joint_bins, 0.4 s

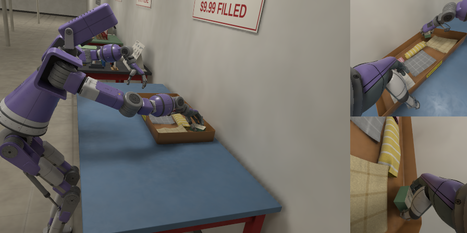R joints 94 11 -61 43 33 -36 -21, 785 -105 54, 49 -38 -79, 67 74 7, 48, tips 15 13 124, 21 75 125, 4 76 125, -12 72 122. L joints 83 71 -42 107 87 -75 18, 492 289 182, -19 -16 -97, -94 30 14, 83, tips 15 2 125, 21 -96 125, 4 -96 126, -12 -96 122. Torso joints 397. Base. Camera 114 -1424 694, 34 86 -37, 94 -32 12

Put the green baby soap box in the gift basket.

130 117 129 102 133 141 119 89 128 128 128 128 128 128 128 128 128 128 128 128 128 128 128 128 128 128 128 220 128 128 128 128 128 128 128 128 128 128 128 128 128 128 128 128
